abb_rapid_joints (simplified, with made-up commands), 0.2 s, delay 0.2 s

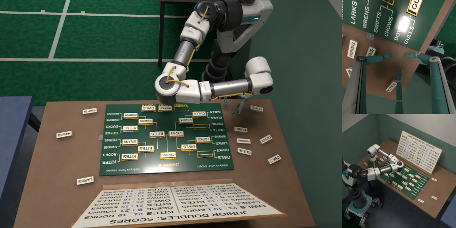R joints 83 41 -77 126 -96 100 102, 375 -90 856, 0 0 -100, -94 33 0, 49, tips 0 -30 199, 27 16 199, -27 16 199. Torso joints 271. Base. Camera 826 -594 1743, -47 18 -87, 24 97 8
MoveAbsJ [83.0,41.3,-76.8,125.6,-96.0,99.9,102.1], v10, fine, tool0;
g_MoveTo 48.7;
Set_thumb [0.0,-30.1,199.2];
Set_index [26.8,15.7,199.3];
Set_middle [-26.8,15.8,199.0];
Set_torso [271.0];
Set_base [0.0,0.0,0.0];

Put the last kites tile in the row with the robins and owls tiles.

MoveAbsJ [84.0,22.6,-78.8,116.4,-97.7,101.4,116.1], v400, fine, tool0;
g_MoveTo 48.6;
Set_thumb [0.0,-30.0,199.2];
Set_index [27.1,15.8,199.2];
Set_middle [-26.6,15.8,199.0];
